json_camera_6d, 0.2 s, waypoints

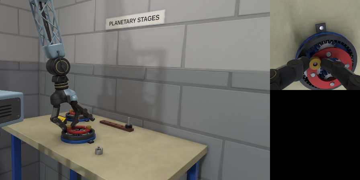R -316 165 946, 9 97 22, 76 -21 61, 18, tips 0 -21 175, 30 111 168, 0 20 177, -30 112 167. Base. Camera 348, 5 -99 -11
{"arm": {"position": [-0.316, 0.165, 0.946], "rotation": [-0.639, -0.117, 0.761, 0.764, -0.210, 0.610], "gripper": 0.018, "thumb": [0.000, -0.021, 0.175], "index": [0.030, 0.111, 0.168], "middle": [0.000, 0.020, 0.177], "ring": [-0.030, 0.112, 0.167]}, "base": [0.000, 0.000, 0.000]}

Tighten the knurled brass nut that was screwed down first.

{"arm": {"position": [-0.316, 0.164, 0.946], "rotation": [-0.533, -0.121, 0.837, 0.839, -0.200, 0.505], "gripper": 0.003, "thumb": [0.000, 0.005, 0.162], "index": [0.030, 0.105, 0.171], "middle": [0.000, -0.021, 0.155], "ring": [-0.030, 0.104, 0.172]}, "base": [0.000, 0.000, 0.000]}
